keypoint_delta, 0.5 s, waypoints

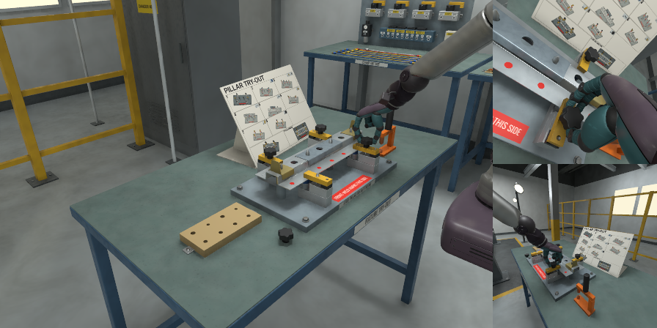R 361 484 1116, 0 100 0, -69 1 73, 26, tips 8 26 123, 25 65 125, 6 68 125, -10 42 56, -22 42 51. Base. Camera 591, -2 45 89, 100 4 0

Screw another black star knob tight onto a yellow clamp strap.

R500500500478499504520499495t517530489i496484494m499485495r500502499l500500499 B500500500
